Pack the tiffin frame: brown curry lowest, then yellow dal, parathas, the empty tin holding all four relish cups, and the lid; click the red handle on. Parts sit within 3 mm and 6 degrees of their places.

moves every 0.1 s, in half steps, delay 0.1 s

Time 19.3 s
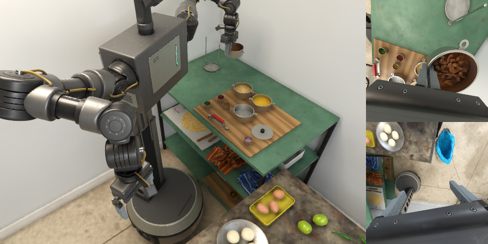C544 R460675353500600500448500415110e403589371 L560720639500600499575501566004e509626651

L435484603502504499500
L432492605502506499500
L432496605502506499500
L432498605503506500500
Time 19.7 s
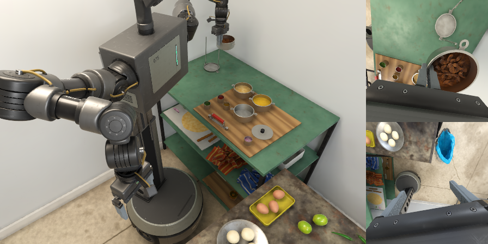C544 R460674353500600500448500415110e403589371 L548717659500600499578501563004e496620651

L434498604503506500500
L437496596e477500498
L444496585502504499500
L458498565502504499500
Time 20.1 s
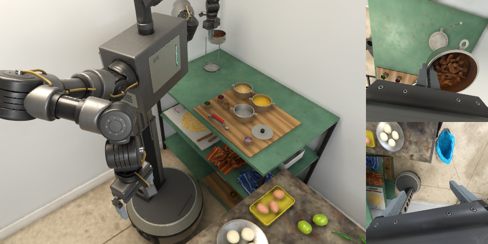C544 R460674353500600500448500415110e403589371 L536717679499600500580501560004e490618650

L471498546
L485498523
L494496508
hold
